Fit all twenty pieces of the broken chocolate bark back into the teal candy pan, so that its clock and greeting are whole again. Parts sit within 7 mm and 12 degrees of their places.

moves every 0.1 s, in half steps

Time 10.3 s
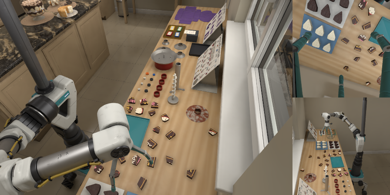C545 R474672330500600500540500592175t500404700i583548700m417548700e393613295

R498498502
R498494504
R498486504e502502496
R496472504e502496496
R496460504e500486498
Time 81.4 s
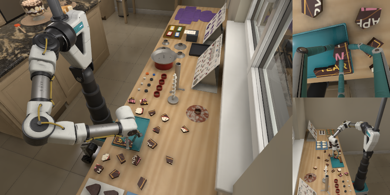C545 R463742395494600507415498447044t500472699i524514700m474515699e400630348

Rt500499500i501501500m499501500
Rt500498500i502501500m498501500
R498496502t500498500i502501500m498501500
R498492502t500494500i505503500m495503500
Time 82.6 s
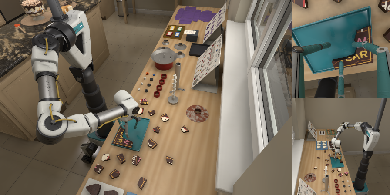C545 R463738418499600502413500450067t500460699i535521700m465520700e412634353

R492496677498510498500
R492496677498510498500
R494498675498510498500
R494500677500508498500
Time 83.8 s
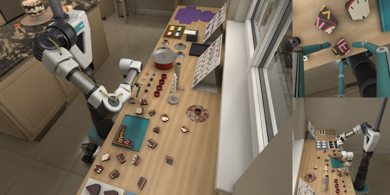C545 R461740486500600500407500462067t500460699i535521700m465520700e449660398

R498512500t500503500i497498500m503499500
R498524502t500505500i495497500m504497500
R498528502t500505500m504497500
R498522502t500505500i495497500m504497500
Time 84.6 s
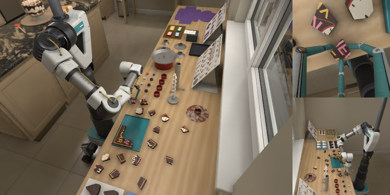C545 R461745486500600500408500462046t500470700i525515700m474515700e448662398

R498498502t500505500i495497500m505497500
R498494502t500505500i495497500m501499500
R498480502t500504499i494497498m505497498
R500464496500498500500t500505498i492495497m508495497
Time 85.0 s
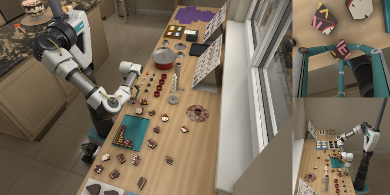C545 R461744486500600500408500462042t500473700i522514700m475515700e448662398

R498460470500484500500t500504498i494495497
R498464436500468502500i495496498m506497499
R496472390500446502500m506497499
R498478356500428500500t500505499i494497498
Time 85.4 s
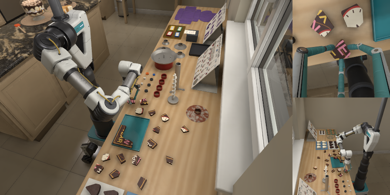C545 R461738476500600500415500447041t500473699i523513699m476514699e447655389

R497486336500418500500i493496498m507495498
R496490330500414500500t500505499
R494494330498414502500
R496498330498414500500m507496498e398408392
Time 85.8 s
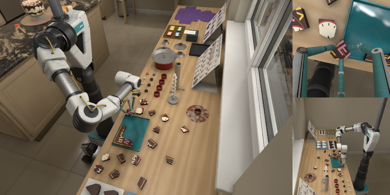C545 R461736447500600500451501413041t500473699i522513699m476514699e433640366

R496500330498414500500e390414406
R496502334500416500500e387424422
R496504356500426502500e400442442
R496504388500442502500e422458460
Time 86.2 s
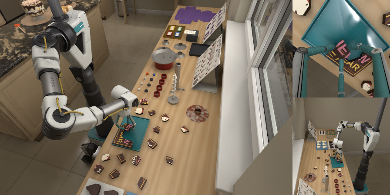C545 R460737418500600500498500400041t500473699i522513699m476514699e415626351

R498502434498464500500
hold
hold
hold
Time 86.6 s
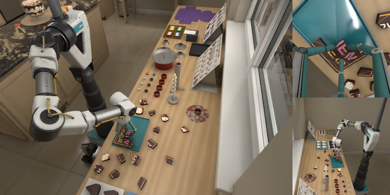C545 R460738409500600500514500401041t500473699i522513699m476514699e410623349

hold
R502504504498500504500
R504512504494500508500
R504518506491500513500
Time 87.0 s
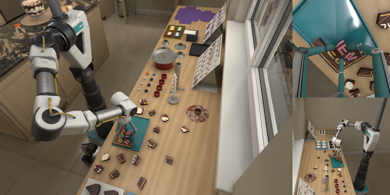C545 R460738409498600499514499401041t500473699i522513699m476514699e412624350

R504520508487500513500
R502516506487500513500
R500508506489500511500
R498502502
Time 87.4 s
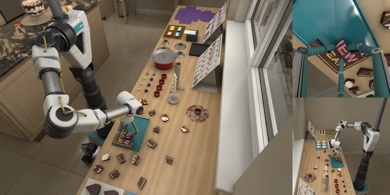C545 R460742409490599492514493401041t500473699i522513699m476514699e420627354

R496500500
R494498496
R494498496
hold
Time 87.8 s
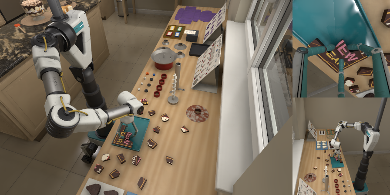C545 R460742409489599491514492401041t500473699i522513699m476514699e420627354

hold
Ri493497498m507495498
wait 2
R498498502t500503499i496499499m503498499
R498500502t500501500i501500500m500501500
Rt500499500m499501500
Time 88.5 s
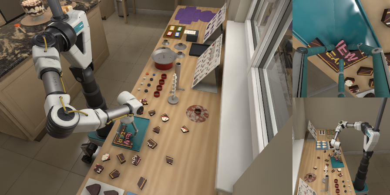C545 R460742409489599491514492401042t500472699i523513699m476514699e420627354

Rt500498500i501501500m499501500
R498496502t500498500i502501500m498501500
R498490502t500497500i502502500m497501500
R498482502504500496500t500492500i508505500m493504500
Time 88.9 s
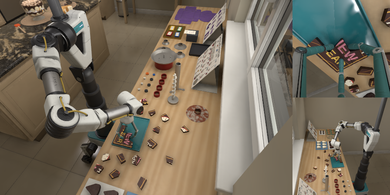C545 R459742409489599491514492401047t500470699i525514699m474515699e420627354

R500474496507500490500t500492500i508505500m493504500
R506476472509496489500
R517482441510490491500
R532488400508482494500
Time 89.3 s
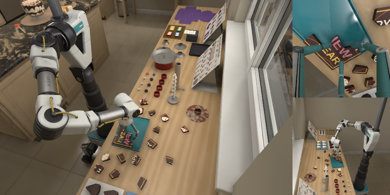C545 R461738403495600496517497402063t500462699i533519699m467519699e413624350

R545490369508476494500
R549492349508472494500
R551494343506472494500
R551496341504472494500e471488492
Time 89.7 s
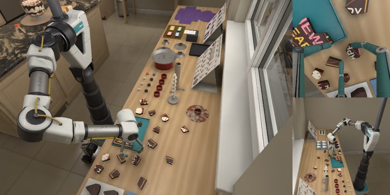C545 R470737377498600500533500405063t500462699i533519699m467519699e402620346

R553498343502472496500e490494497
R553502343500472496500e508502502
R551506349500472498500
R545508369498476498500
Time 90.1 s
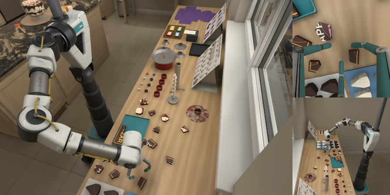C545 R480738349499600501548501412063t500462699i533519699m467519699e402619346

R534508398498480498500
R521506441
R506502474498494498500
hold
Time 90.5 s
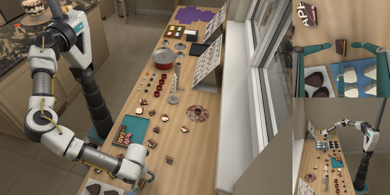C545 R483740339500600501554500416063t500462699i533519699m467519699e406622348

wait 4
R498496504
hold
R500496504
hold
hold
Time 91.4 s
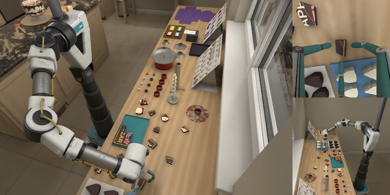C545 R483740339500600500554500416063t500462699i533519699m467519699e406622348

R498508504t500504500i496498500m504497500
R498520504
R498526504t500504500i496498500
R498522502t500504500i496497500m504498500
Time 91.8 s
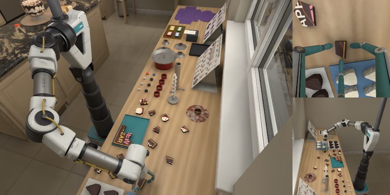C545 R484743339500600500554500416055t500466699i530517699m471517699e407623348

R498512502t500504500i496497500m504498500
Rt500504500i496497500m504498500
Rt500504500i496498500m504498500
Rt500504500i496498500m504498500
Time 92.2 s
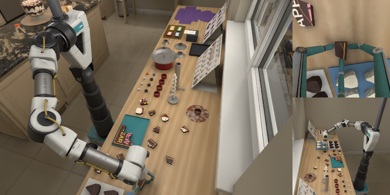C545 R484745339500600500554500416045t500471699i525514699m475514699e407624348

Rt500504500i496498500m504498500
R498494502t500504500i496498500m504498500
R498478502t500499500i499500500m501500500
R496462506500504500500t500503499i495497498m505497498
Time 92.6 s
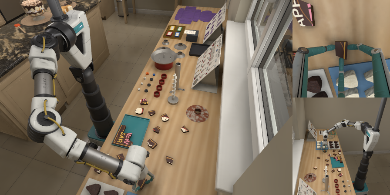C545 R483744339500600500554500416039t500474699i522513700m478513700e407624348

R492458527500522500500t500505499i493495498m507496498
R483466553500544500500
R475476588500572502500
R468480612500596502500t500505499m504497499
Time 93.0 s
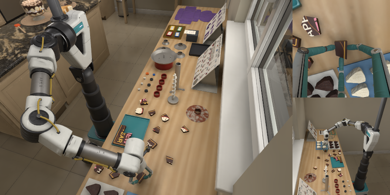C545 R481738346500600500534500406036t500474699i521512699m480512699e403620347

R463484630500610500500e486486495
R460486639500618500500e492488496
R458490641502620500500
R458492641502622500500
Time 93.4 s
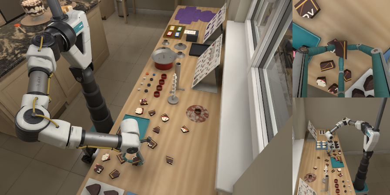C545 R475736369500600500468500405036t500474699i521512699m479512699e402618346

R458494639502620502500
R460496639500618502500
R458498639500616502500
R458498639500616500500e535524514
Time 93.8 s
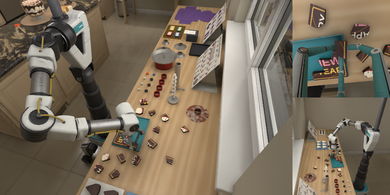C545 R468736392500600500414500449036t500474699i521512699m479512699e405621347

R456500637500616500500e539528516
R456500637500614500500
R454502639502616502500i495495498
R452502641500618502500
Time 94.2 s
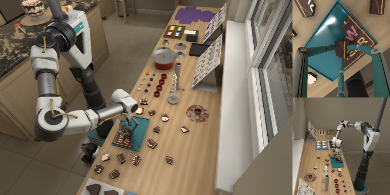C545 R462736413500600500400500507036t500474699i521512699m479512699e413627351

R455502629500608500500
R462502606500592500500e538554536
R474500572500562500500
R486500539500534500500
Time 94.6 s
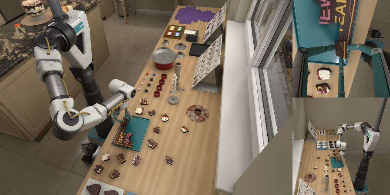C545 R454737435500600500425500566036t500474699i521512699m479512699e421637358

hold
hold
Ri496495499m502498500
Rt500504499i497496499
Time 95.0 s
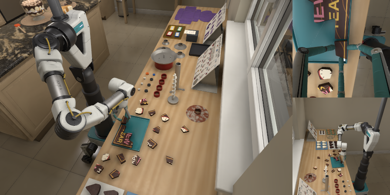C545 R454737437500600500429500570036t500474699i521512699m479512699e422639358

hold
Ri496496499
R500498500m502499499
hold
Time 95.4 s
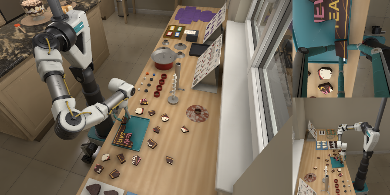C545 R454737437500600500428500570037t500474699i522512699m479511699e422638358

hold
hold
R498502504500508500500
R500506508498514502500
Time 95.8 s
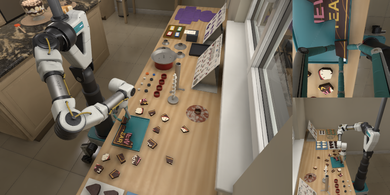C545 R454738437500600500430500571037t500474699i522512699m479511699e422638358

R500510508498512504500
R502510506498506506500
R502516504501502510500
R502522502501500512500
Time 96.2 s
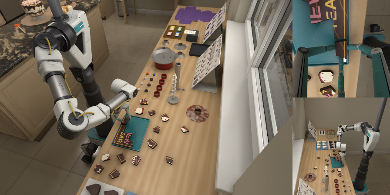C545 R454739437496600500433498574037t500474699i522512699m479511699e423640360

R502520502501500512500
R502514502500500508500
R500504502
R498500500
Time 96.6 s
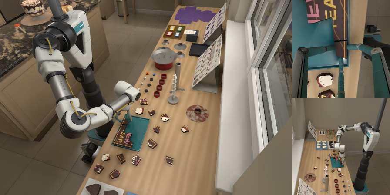C545 R454743437491600500433493574037t500474699i522512699m479511699e425642361

R496498500
R496498500i495495498m501500500
hold
hold
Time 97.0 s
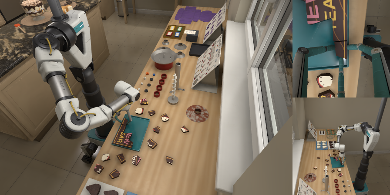C545 R454743437491600500433494574037t500474699i522512699m479512699e424642361

hold
Rt500502500i498498500
R498500502t500501500i500500501m501500500
Rt500499500i501500500m499501500
Rt500498500i501501500m498501500
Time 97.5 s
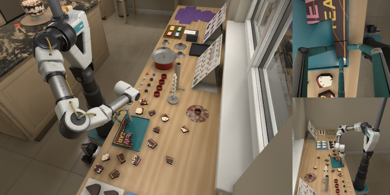C545 R454743437491600500433494574038t500474699i523513700m479512699e424642361

R500496502t500497500i502501499m497501500
R500490502t500497500m497501500
R498478502500500496500t500492500i507504500m492505500
R498470506500498492500t500487500i511507500m488507500
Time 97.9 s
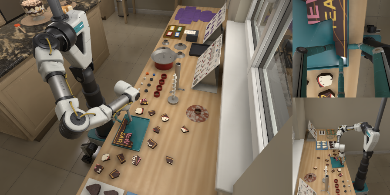C545 R454742437491600500433494574047t500469699i526514699m475514699e424641361

R511472523499482490500t500486500i513508500m487508500
R527480551502462492500e545494523
R549486583502436494500m495503500e583500551
R566490610502418494500e607502576
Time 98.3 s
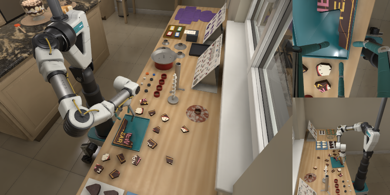C545 R458738444496600500420497560075t500455699i538522699m462522699e431640364

R575492624502406494500e616502595
R578496630502402494500e612498606
R578502630502400496500
R577506626502402498500
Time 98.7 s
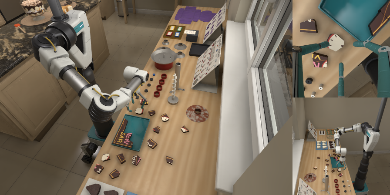C545 R472737465499600500400499507076t500455699i538522699m461522699e451641383

R566510608500416498500
R553510585500434498500
R529508552502460498500
R511504525502480498500
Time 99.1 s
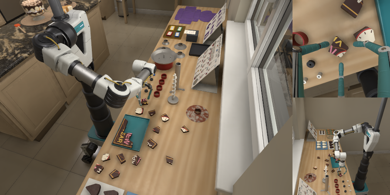C545 R482739481500600499407499464076t500455699i538522699m461522699e462641399

hold
hold
hold
R500510502t500505500i496498500m504498500
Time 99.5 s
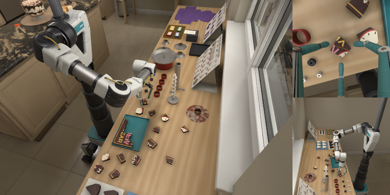C545 R482740482500600500408500462076t500455699i538522699m461522699e462641399

R500524502
R500528500t500505500i496498500m504498500
R500522502t500505500i496497500m504497500
R500512502500500500500t500505500i496497500m504497500
